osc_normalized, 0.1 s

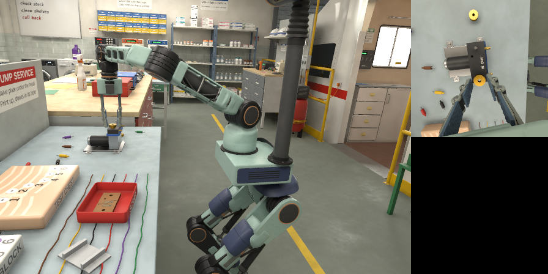R 528 -214 130, -1 0 -100, -100 -8 1, 40. Base. Camera 397 1007 455, -21 -93 -31, -98 21 5

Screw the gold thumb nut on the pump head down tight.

[0.000, 0.000, 0.000, 0.000, 0.001, 0.345, 0.42, 0.000, 0.000, 0.000]
